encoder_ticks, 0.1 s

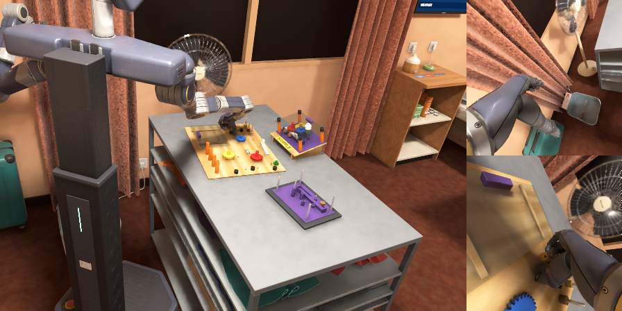R joints 0 58 61 29 -9 -66 -108, 676 -251 5, 23 -11 -97, 46 89 0, 16, tips 18 25 106, 17 69 107, 6 44 74, -10 40 66, -21 39 60. L joints 93 67 -43 100 75 -100 -10, 367 495 325, 0 0 -100, -100 0 0, 96, tips 15 12 123, 21 -106 124, 4 -106 125, -13 -107 122, -28 -104 102. Torso joints 660. Base. Camera -1013 -669 924, 84 19 -52, 28 -96 10
2049,2713,2743,2377,1942,1300,819,16,18,25,106,17,69,107,6,44,74,-10,40,66,-21,39,60,3106,2809,1558,3180,2899,906,1939,96,15,12,123,21,-106,124,4,-106,125,-13,-107,122,-28,-104,102,660,0,0,2048

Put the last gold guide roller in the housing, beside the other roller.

2050,2711,2743,2375,1942,1303,817,16,17,25,106,17,69,108,6,44,74,-10,41,65,-21,39,59,3105,2809,1557,3180,2898,906,1939,96,15,12,123,21,-106,124,4,-106,125,-13,-107,122,-28,-104,102,660,0,0,2048
